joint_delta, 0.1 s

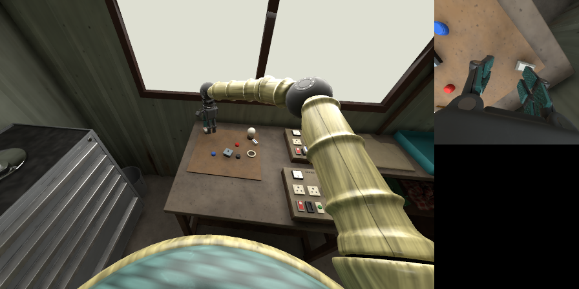R joints 100 -2 60 60 116 70 -68, 871 188 79, -1 1 -100, 84 54 0, 59. Torso joints 641. Base. Camera 130 14 692, 70 12 -71, 17 -99 0

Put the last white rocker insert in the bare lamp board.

R472457508412498516453500 B500500500
